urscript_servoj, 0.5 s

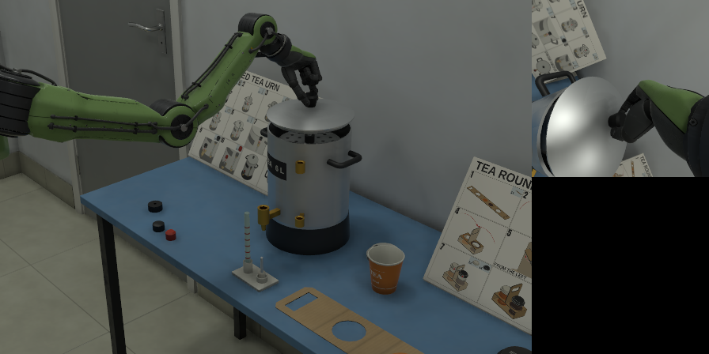R joints 64 18 64 -85 -30, 722 -388 363, 6 -47 -88, 99 13 0, 15, tips 15 26 124, 15 66 125, 6 44 63, -10 42 56. Torso joints 698. Base. Camera -728 -1382 1026, 71 55 -44, 61 -79 -1
servoj([1.1227, 0.3185, 1.1125, -1.4756, -0.5311])
rq_move(216)
set_thumb([0.015, 0.026, 0.124])
set_index([0.015, 0.066, 0.125])
set_middle([0.006, 0.044, 0.063])
set_ring([-0.010, 0.042, 0.056])
set_torso([0.698])
set_base([0.000, 0.000, 0.0000])

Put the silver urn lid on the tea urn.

servoj([1.0829, 0.3209, 1.1384, -1.4657, -0.5135])
rq_move(254)
set_thumb([0.016, 0.044, 0.119])
set_index([0.018, 0.049, 0.120])
set_base([0.000, 0.000, -0.0004])
